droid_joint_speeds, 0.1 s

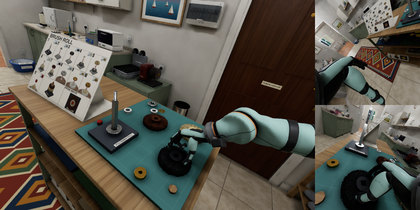R joints 107 125 -92 134 -87 43 -160, 443 -318 906, -3 37 -93, 100 9 0, 36, tips 13 6 105, 13 73 106, 5 36 62. L joints 13 102 68 127 160 -134 102, 343 318 1100, 0 0 -100, -100 0 0, 81, tips 13 10 103, 18 -89 104, 3 -90 105. Torso joints 114. Base. Head -33 14. Camera 241 -51 1239, 70 -53 -48, -52 -84 17

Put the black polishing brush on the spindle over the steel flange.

[0.00, 0.00, -0.01, 0.00, 0.00, -0.01, 0.00, 0.58, 0.004, 0.024, 0.000, 0.000, -0.026, -0.005, 0.000, 0.000, 0.000, 0.00, 0.00, 0.00, 0.00, 0.00, 0.00, 0.00, 0.00, 0.000, 0.000, 0.000, 0.000, 0.000, 0.000, 0.000, 0.000, 0.000, 0.000, 0.000, 0.000, 0.00, 0.00, 0.00]
